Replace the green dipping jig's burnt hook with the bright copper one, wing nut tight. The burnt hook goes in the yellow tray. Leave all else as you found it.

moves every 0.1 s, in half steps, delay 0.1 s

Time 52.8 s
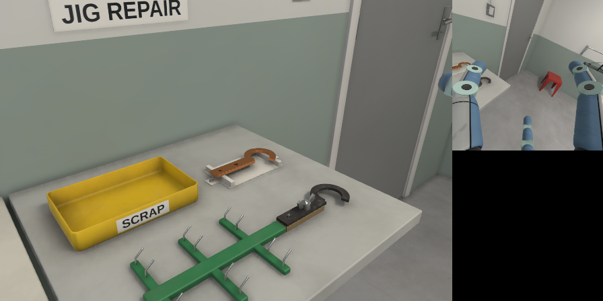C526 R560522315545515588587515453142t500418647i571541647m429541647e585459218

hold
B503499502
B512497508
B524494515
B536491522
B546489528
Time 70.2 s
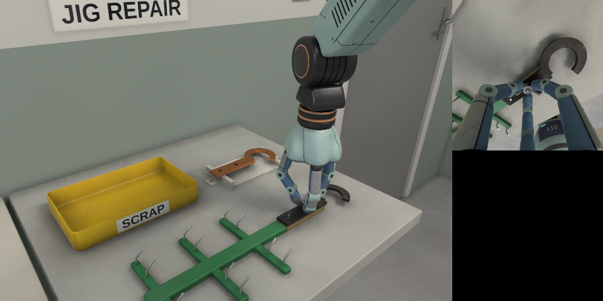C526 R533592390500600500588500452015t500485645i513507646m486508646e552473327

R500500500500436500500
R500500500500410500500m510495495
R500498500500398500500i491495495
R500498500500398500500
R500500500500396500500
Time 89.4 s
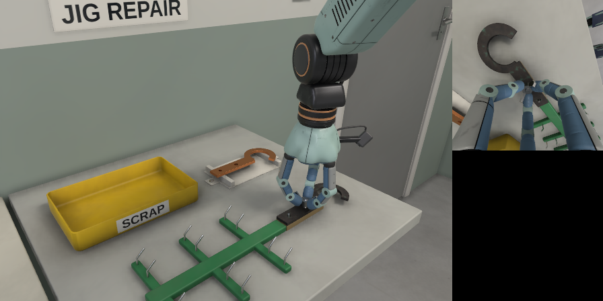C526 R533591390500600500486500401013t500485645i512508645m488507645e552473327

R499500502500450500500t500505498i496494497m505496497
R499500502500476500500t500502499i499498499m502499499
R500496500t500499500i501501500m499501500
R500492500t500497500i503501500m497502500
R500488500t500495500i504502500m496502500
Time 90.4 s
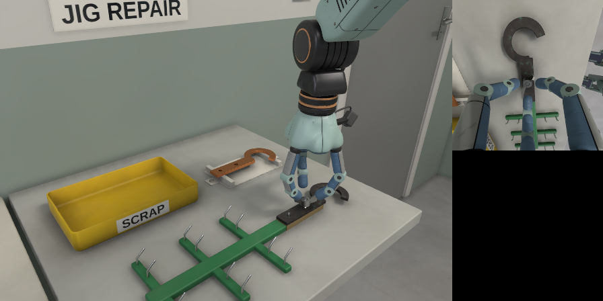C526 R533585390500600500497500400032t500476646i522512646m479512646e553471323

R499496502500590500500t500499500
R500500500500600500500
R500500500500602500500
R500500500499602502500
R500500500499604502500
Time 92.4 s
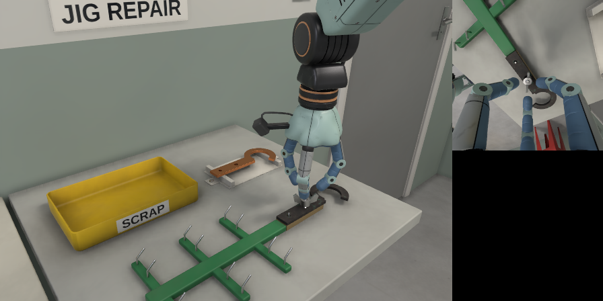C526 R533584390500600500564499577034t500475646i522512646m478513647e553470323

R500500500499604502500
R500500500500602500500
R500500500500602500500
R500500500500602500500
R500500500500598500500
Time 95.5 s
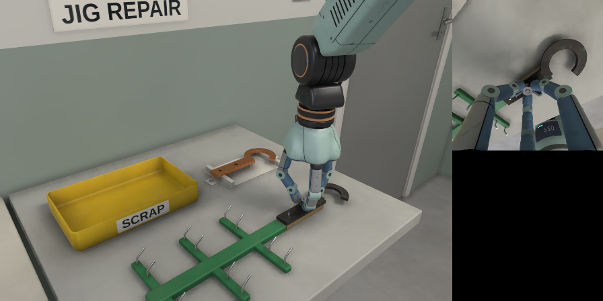C526 R533592391500600500588500453014t500486646i513507646m486508646e552473327

R500500500500464500500i496498498m506497497
R500500500500434500500t500503498
R500500500500406500500m506498497
R500500500500394500500i497498499
R500500500500394500500t500504498i496497498m508497497
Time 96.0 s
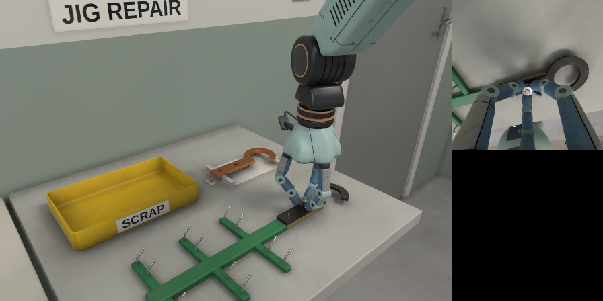C526 R533592391500600500600500508014t500485646i512507646m485508646e552473327

R500500500500392500500t500505498i495497497m509497496
R502500501500390500500m509496496
R502500501500390500500t500506497i493496496m510496495
R502500501500390500500t500508497m511495495
R502500501500390500500
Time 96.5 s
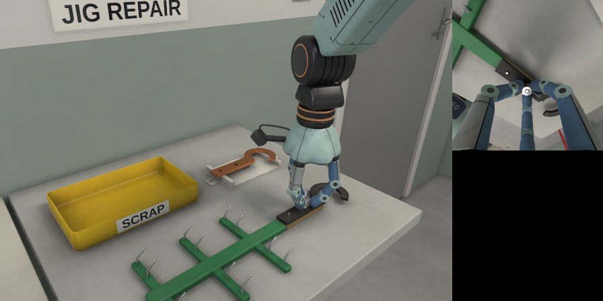C526 R533592391500600500546500589014t500485646i512506645m486507646e552473327

R502500501500392500500i492497496
R502500501502392501500m510496495
R502500501502392501500
R501500503501392498500
R501500503501392498500
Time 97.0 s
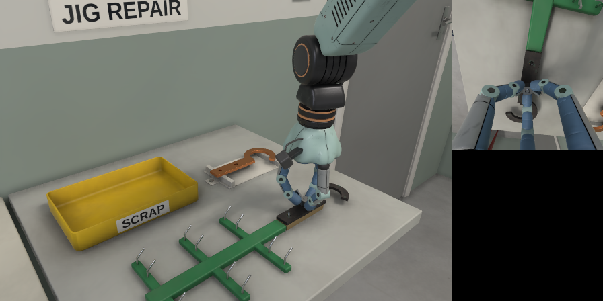C526 R533592390500600500441500581013t500486646i513506645m487507646e552473327

R501500503500390500500t500506497i493497497m508496496
R501500503500392500500
R501500503500392500500
R499500502502392501500
R499500502502392501500
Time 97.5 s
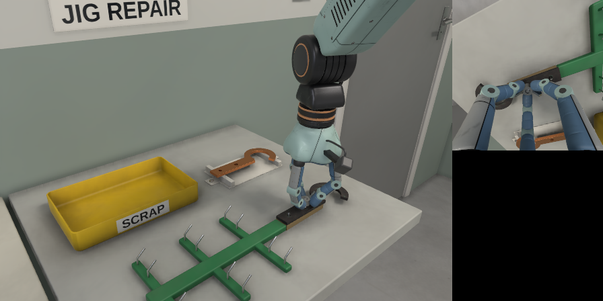C526 R533592391500600499400500503013t500486646i513507645m486508646e552473327

R499500502501392498500
R500500500501392498500i492497496m509495495
R500500500500396500500
R500500500500420500500
R500500500500450500500
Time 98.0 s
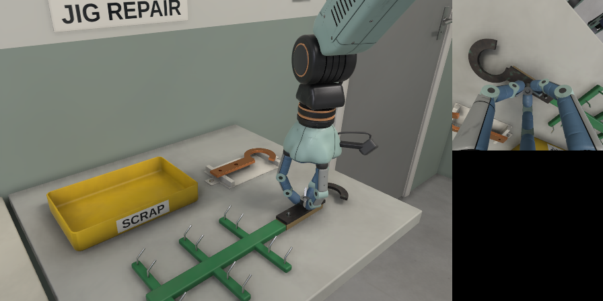C526 R533592391500600500446500416013t500486646i513506645m486508646e552473327

R500498500500474500500t500507497i491497496m510494495
Rt500504498i494499498m506496497
R500500500
hold
hold
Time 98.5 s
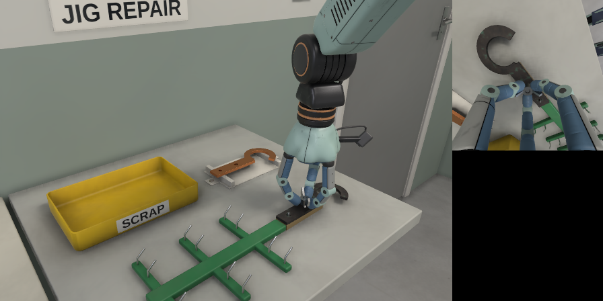C526 R533591391500600500456500410014t500486646i513507646m486508646e552473327

R498496499
R498490499
R500486500
R500482500t500505498i493498497m508496496
R500474500
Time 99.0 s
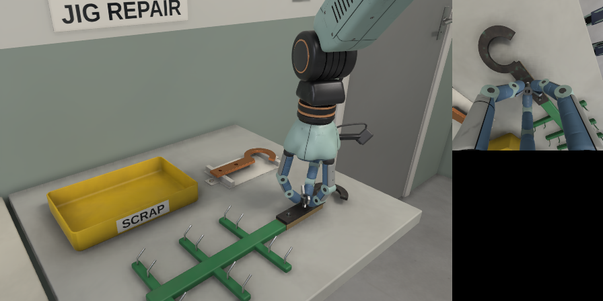C526 R533589391500600500456500410014t500486646i513507646m486508646e552472326

R496470502500502500500t500504498i494498497m507496496
R478476510500510500500
R458486520500520500500
R450496527500524500500
R446504529500526500500
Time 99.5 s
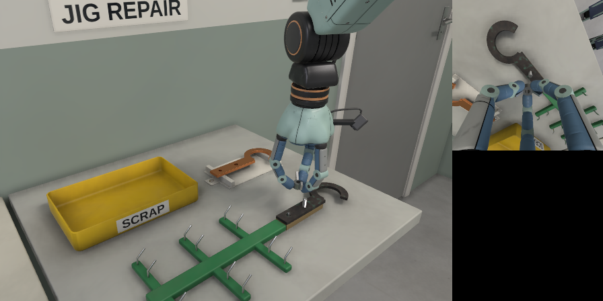C526 R526584395500600500445500416014t500486646i512507645m486508646e550473327

R447514527500526500500
R454524524500524500500
R468536516500516500500
R482544508501508503500
R495540504
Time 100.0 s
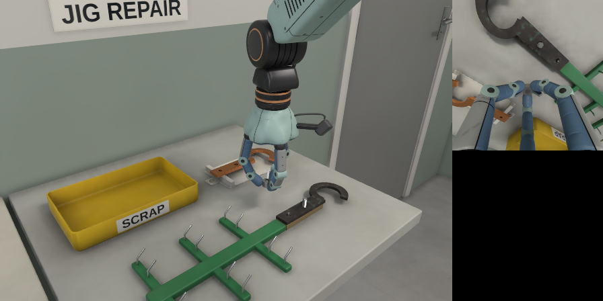C526 R516590400501600499432500427014t500486646i512507645m486508646e545480334

R500534500
R500522500
R500512500t500503499i496499498m506497498
R500506500t500501499i499500499m502499499
Rt500499500i501501500m499501500
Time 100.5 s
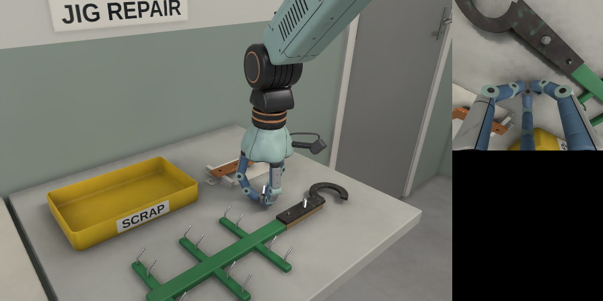C526 R515597400500600500431500427014t500486646i513507645m486508646e544482337

Rt500497500i503502500m497501500
Rt500495500i504503500m496502500
Rt500491501i508505501m493504500
Ri506504501
Rm496503501
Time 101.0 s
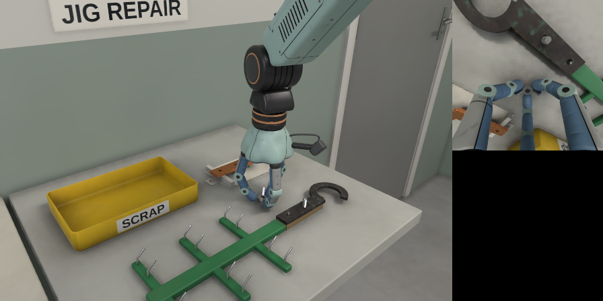C526 R515597400499600500431500427030t500478646i520511646m479511646e544482337

Rt500497500m499501500
R502502501i501501500
Rt500498500
hold
hold
R500494500t500492501i508503501m495503501
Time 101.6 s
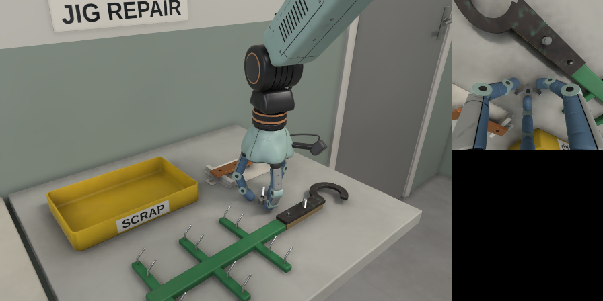C526 R515597400500600500431500427033t500475646i521513646m479512646e544482337

R500486500t500491501i509504501
R500474500t500495500i506503500m495503500
R500464500i502501500
R500460500i499500500
R505460499t500501500
